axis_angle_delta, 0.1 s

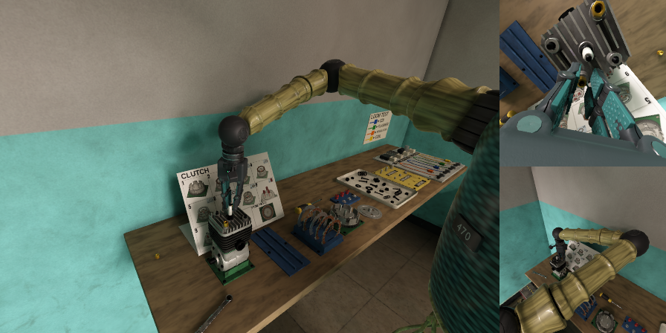R 647 -261 228, 1 0 -100, 100 1 1, 18. Base. Camera 453 347 642, 21 -89 -41, -97 -24 4

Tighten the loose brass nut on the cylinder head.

position: 0.0 -0.1 0.4; rotation: -0.02 0.00 1.00 25.0
base: 0.0 0.0 0.0
